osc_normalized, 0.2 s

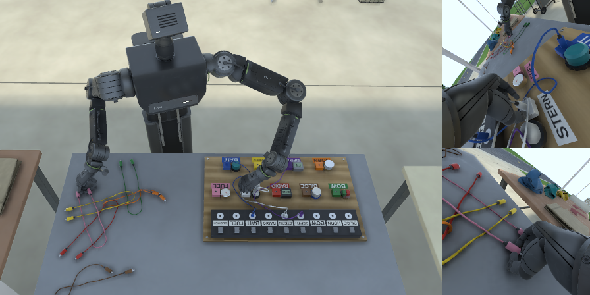R 192 -414 -4, 18 3 -98, 19 -98 0, 3, tips 15 27 89, 16 48 90, 6 37 61, -8 34 54, -18 33 49. L 408 221 54, 6 -7 -100, 11 99 -6, 16, tips 12 -20 105, 13 -59 105, 5 -37 63, -8 -34 56, -18 -33 48. Base. Camera 1162 -169 1436, -57 21 -79, 31 95 3

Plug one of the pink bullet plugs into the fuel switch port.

[0.043, -0.004, 0.069, 0.000, 0.000, 0.000, 0.99, 0.000, 0.000, 0.000, 0.002, -0.010, 0.000, 0.000, 0.000, -0.010, 0.000, 0.000, -0.008, 0.005, 0.000, -0.008, 0.000, 0.000, 0.000, 0.000, 0.000, 0.000, 0.62, 0.000, 0.000, 0.000, 0.000, 0.000, 0.000, 0.000, 0.000, 0.000, 0.000, 0.000, 0.000, -0.006, 0.000, 0.003, 0.000, 0.000, 0.000]
